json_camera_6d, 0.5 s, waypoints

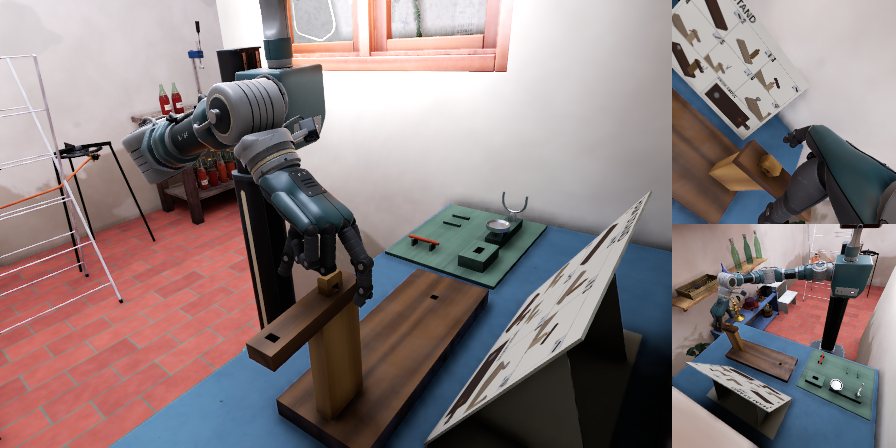R -17 68 511, -3 95 30, 83 19 -52, 96, tips 15 -12 123, 24 105 125, 7 106 125, -11 40 70, -22 38 65. Camera 525, -7 -90 -42
{"arm": {"position": [-0.017, 0.068, 0.511], "rotation": [0.556, -0.234, 0.798, 0.831, 0.187, -0.524], "gripper": 0.096, "thumb": [0.015, -0.012, 0.123], "index": [0.024, 0.105, 0.125], "middle": [0.007, 0.106, 0.125], "ring": [-0.011, 0.040, 0.070], "little": [-0.022, 0.038, 0.065]}}

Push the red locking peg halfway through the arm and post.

{"arm": {"position": [-0.011, 0.057, 0.516], "rotation": [0.575, -0.231, 0.785, 0.817, 0.197, -0.541], "gripper": 0.074, "thumb": [0.015, 0.004, 0.124], "index": [0.024, 0.090, 0.125], "middle": [0.007, 0.094, 0.125], "ring": [-0.010, 0.040, 0.066], "little": [-0.021, 0.038, 0.060]}}
